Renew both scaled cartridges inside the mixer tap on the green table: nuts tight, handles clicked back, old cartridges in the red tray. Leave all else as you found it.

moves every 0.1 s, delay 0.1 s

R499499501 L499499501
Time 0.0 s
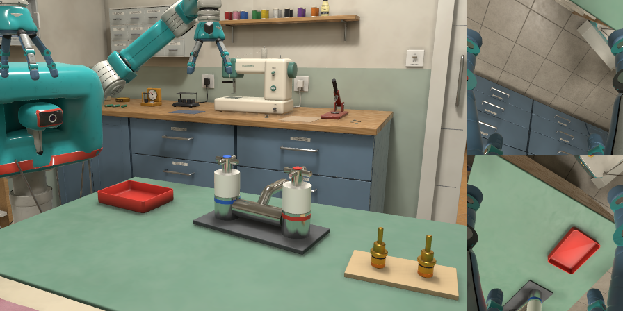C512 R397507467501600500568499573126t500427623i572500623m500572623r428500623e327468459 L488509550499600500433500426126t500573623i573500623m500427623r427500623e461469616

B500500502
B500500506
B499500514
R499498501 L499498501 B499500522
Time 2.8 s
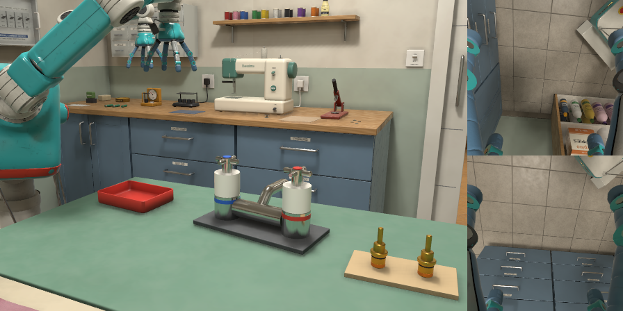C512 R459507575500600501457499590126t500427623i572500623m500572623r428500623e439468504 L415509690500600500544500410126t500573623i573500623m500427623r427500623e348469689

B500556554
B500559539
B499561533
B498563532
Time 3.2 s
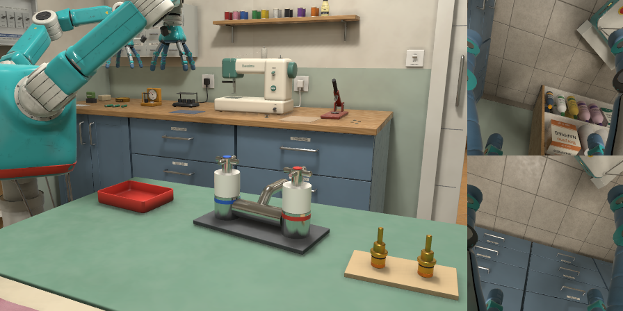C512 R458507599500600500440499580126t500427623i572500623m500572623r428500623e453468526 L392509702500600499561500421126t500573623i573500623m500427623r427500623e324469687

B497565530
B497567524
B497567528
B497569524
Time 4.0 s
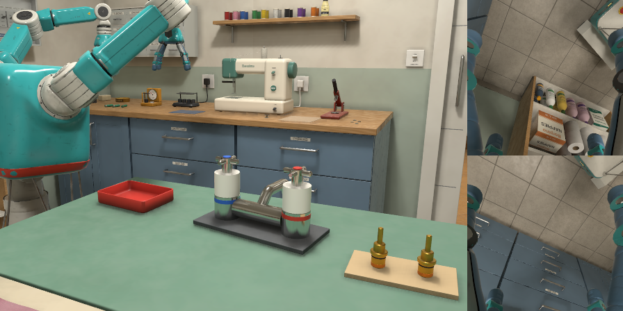C512 R454507616500600500428499569126t500427623i572500623m500572623r428500623e461468546 L372509709500600499573500432126t500573623i573500623m500427623r427500623e306469682

hold
hold
hold
hold
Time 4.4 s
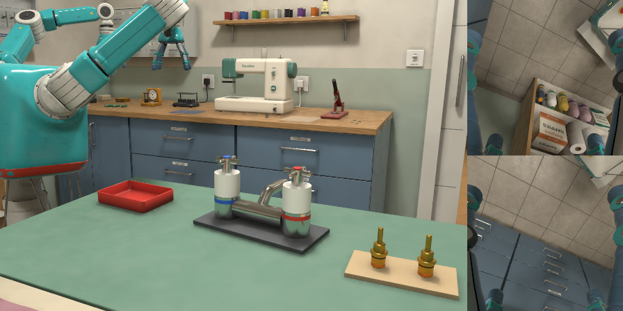C512 R454507614500600501429499571126t500427623i572500623m500572623r428500623e460468543 L375509708500600499571500430126t500573623i573500623m500427623r427500623e308469683

hold
hold
hold
hold
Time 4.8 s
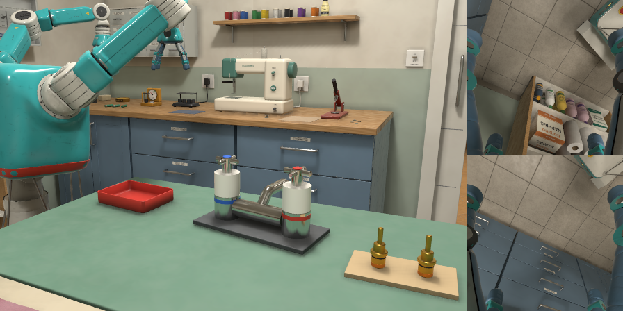C512 R453507617500600500427500569126t500427623i572500623m500572623r428500623e461468547 L371509709500600499573500432126t500573623i573500623m500427623r427500623e305469682

B500500502
B503498515
B506499512
B508499500
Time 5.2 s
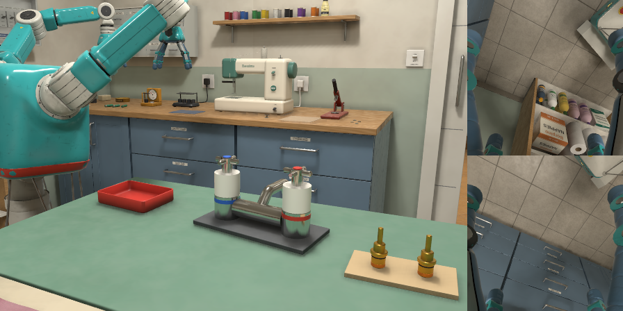C512 R455507617500600501428499569126t500427623i572500623m500572623r428500623e461468544 L374509710500600499573500431126t500573623i573500623m500427623r427500623e310469684

B514500480
B520499469
B527498462
L501500501 B534497458
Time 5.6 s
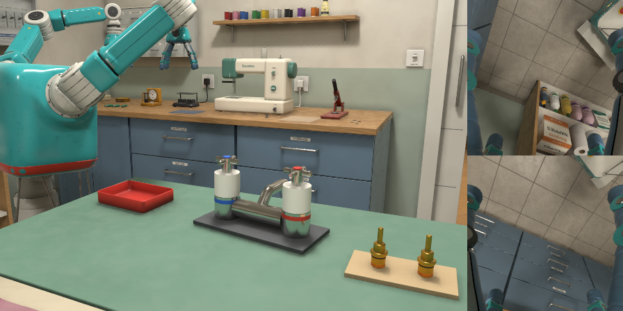C512 R462507619500600501431499572126t500427623i572500623m500572623r428500623e466468548 L384509714500600499570500429126t500573623i573500623m500427623r427500623e315469689

B539496455
R501499499 B544494453
L501499500 B549492455
B554491459
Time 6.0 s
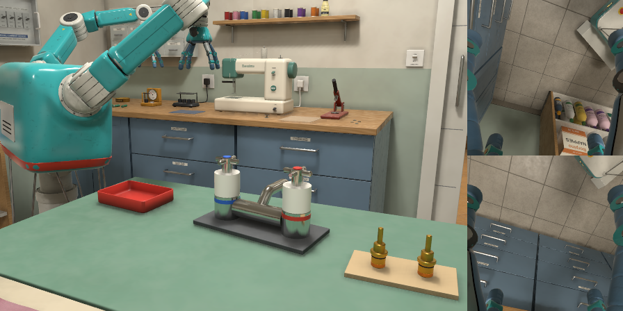C512 R480507614500600501442500581126t500427623i572500623m500572623r428500623e473468545 L418509720500600499559500419126t500573623i573500623m500427623r427500623e343469705

B557490463
B561489464
B564488463
B567487460
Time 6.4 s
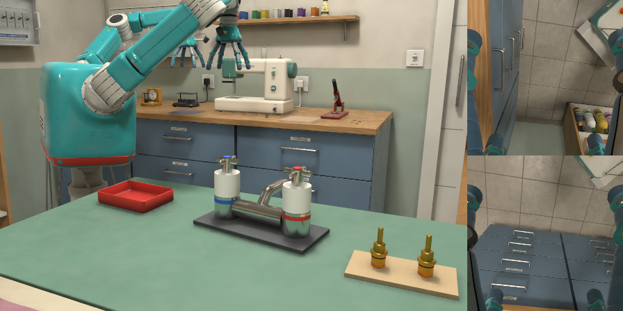C512 R505507608500600501457500590126t500427623i572500623m500572623r428500623e485468540 L462509724500600499544500410126t500573623i573500623m500427623r427500623e386469721

B569486459
R500499499 B572484458
B575483456
B576482454
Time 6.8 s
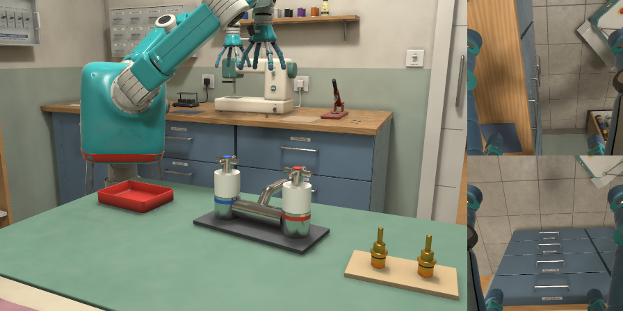C512 R532507598500600501475500597126t500427623i572500623m500572623r428500623e500468535 L512509720500600499526500403126t500573623i573500623m500427623r427500623e436469731

B575481452
B576480454
B576478456
L500499499 B574477456
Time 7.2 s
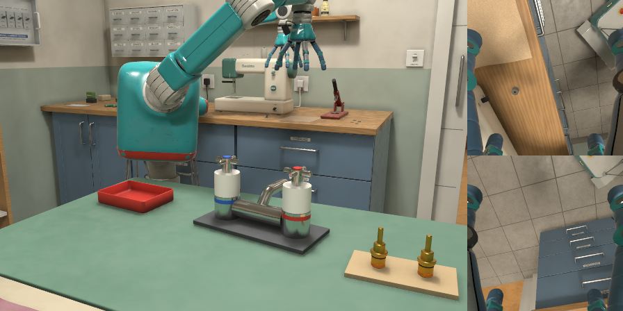C512 R560507582500600501495499600126t500427623i572500623m500572623r428500623e515468526 L565509705499600500506500400126t500573623i573500623m500427623r427500623e492469732

B573476456
B571474458
B568473460
B566472463
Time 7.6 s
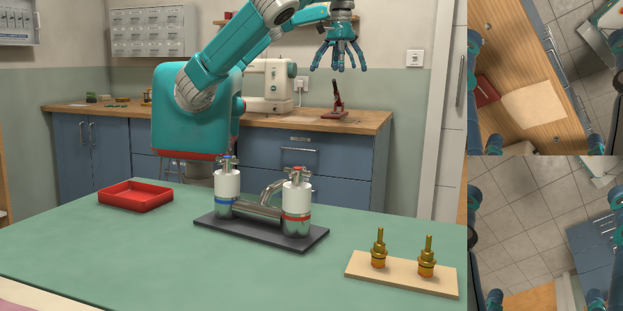C512 R583507561500600500515500599126t500427623i572500623m500572623r428500623e528468516 L612509681499600500486500401126t500573623i573500623m500427623r427500623e546469721

B563471466
B559470468
B555468472
B551467476
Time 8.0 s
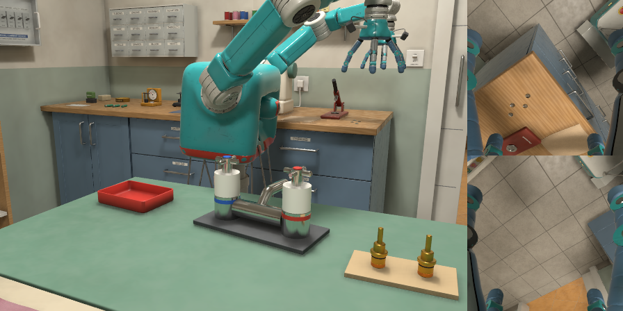C512 R600507540500600500532499595126t500427623i572500623m500572623r428500623e538468504 L649509653499600500469500405126t500573623i573500623m500427623r427500623e592469704

B546466479
B541465483
B537464488
L498498501 B531463493
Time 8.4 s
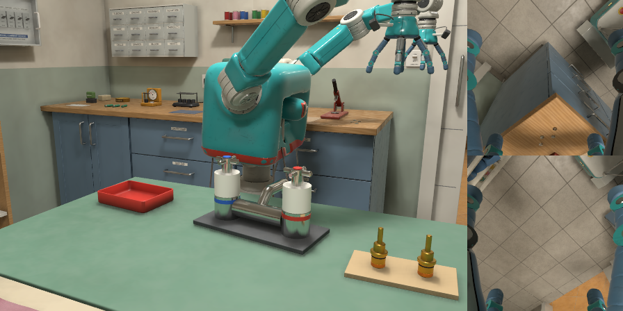C512 R611507522500600500543499590126t500427623i572500623m500572623r428500623e545468494 L673509628499600500457500410126t500573623i573500623m500427623r427500623e625469685

B525462497
B520461502
B515461508
B509460512
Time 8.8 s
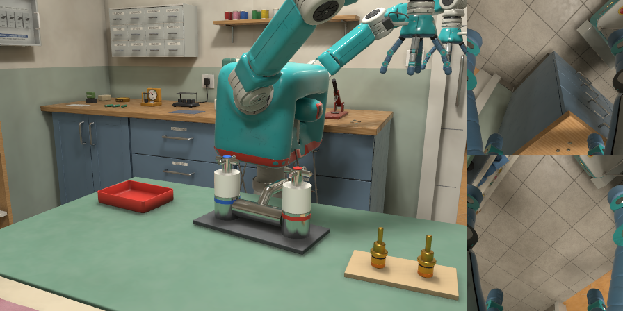C512 R615507512500600500550499587126t500427623i572500623m500572623r428500623e548468488 L685509613499600500451500413126t500573623i573500623m500427623r427500623e642469672

L498498502 B504460517
R498498502
hold
hold
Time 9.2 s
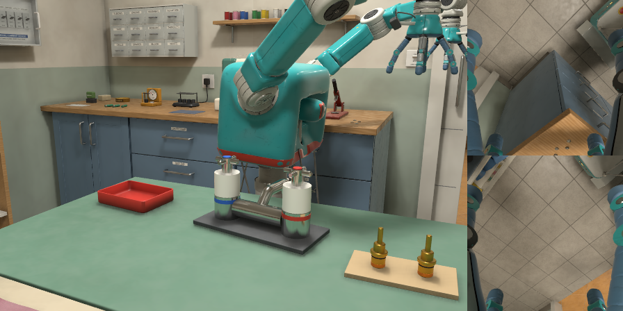C512 R619507515500600500546500589126t500427623i572500623m500572623r428500623e553468487 L685509619499600500455500411126t500573623i573500623m500427623r427500623e642469674

hold
hold
hold
hold
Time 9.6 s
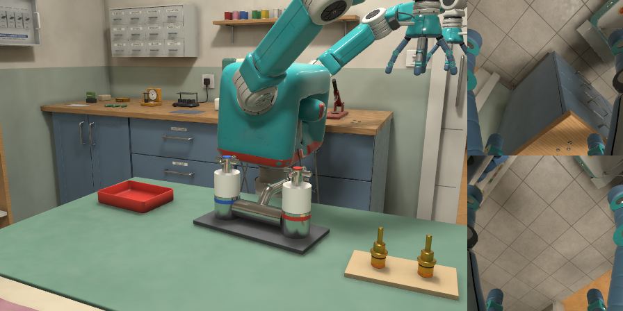C512 R618507513500600500548499588126t500427623i572500623m500572623r428500623e552468487 L686509616499600500453500412126t500573623i573500623m500427623r427500623e643469673

hold
hold
B500500500
B500500498
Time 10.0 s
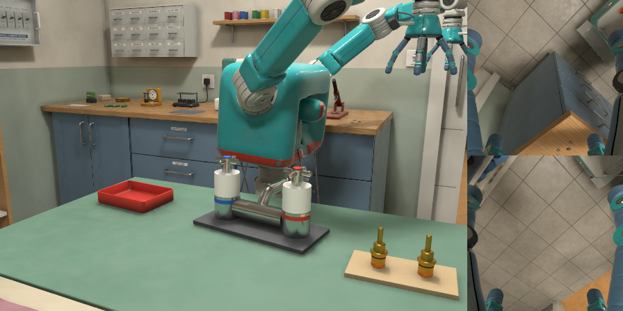C512 R618507513500600500547499588126t500427623i572500623m500572623r428500623e552468487 L686509616499600500453500412126t500573623i573500623m500427623r427500623e643469673

B502500493
B504500486
B504499479
B505499472
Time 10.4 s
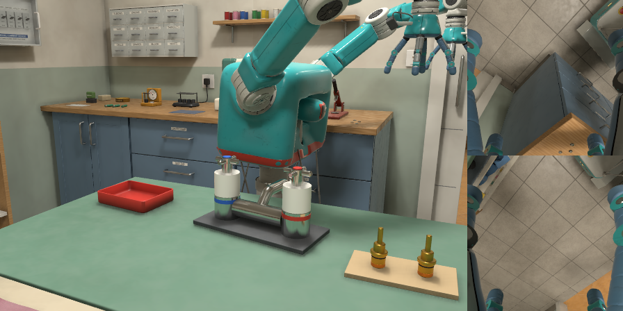C512 R616507511500600500550500587126t500427623i572500623m500572623r428500623e550468487 L687509612499600500450500413126t500573623i573500623m500427623r427500623e645469671

R497498500 L498498500 B506498466
B507496462
B508495456
L500499499 B510493452
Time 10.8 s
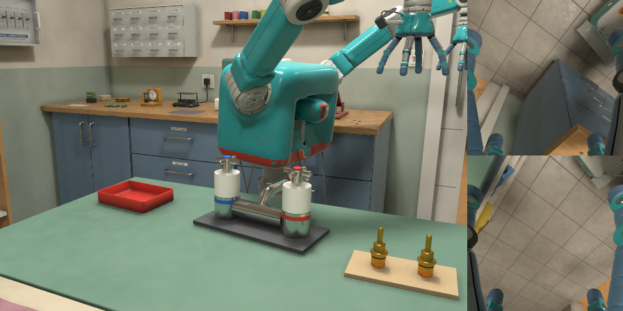C512 R607507502500600500560500580126t500427623i572500623m500572623r428500623e540468486 L690509594499600500441500420126t500573623i573500623m500427623r427500623e654469659

L499498499 B510491449
B511489447
B512487442
B514485442
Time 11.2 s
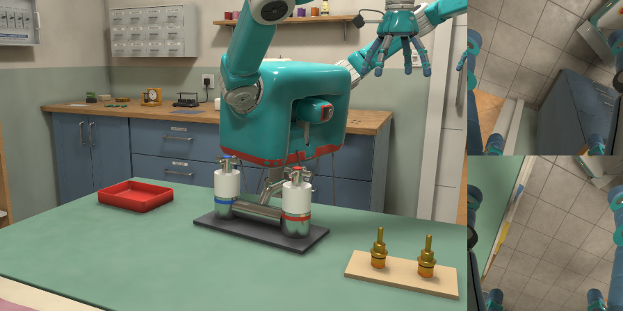C512 R592507491501600500574500567126t500427623i572500623m500572623r428500623e523468487 L690509565499600500426500432126t500573623i573500623m500427623r427500623e667469636

B515482441
R499499500 B517480441
L499499500 B518478442
B518475441
